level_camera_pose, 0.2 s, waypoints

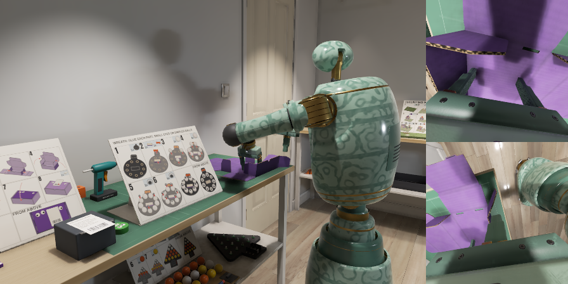R 367 347 1642, -12 99 -5, 77 6 -64, 0. L 188 432 1583, 15 97 18, -78 0 63, 87. Base. Camera 1249, 0 18 98, 100 1 0
R592587661488599495577506436000 L547608646515597518422500563087 B500500500

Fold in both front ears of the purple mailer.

R598597660486599501577512437000 L547610646515597518422500563088
